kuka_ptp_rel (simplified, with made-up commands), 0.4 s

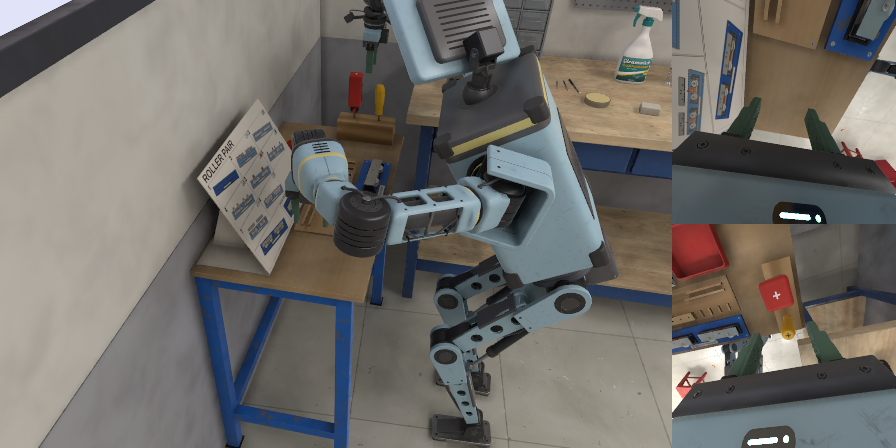R joints 148 71 -87 100 -77 114 -147, 451 -433 262, 3 0 -100, -1 -100 0, 63. L joints 134 45 -97 109 -81 89 -27, 491 203 111, 0 0 -100, -100 1 0, 62. Torso joints 339. Base. Camera 210 1278 951, 16 -78 -61, -98 -21 1

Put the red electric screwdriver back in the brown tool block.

R: PTP_REL {A1 0.04, A2 0.30, A3 0.12, A4 0.36, A5 0.10, A6 0.13, A7 0.10}
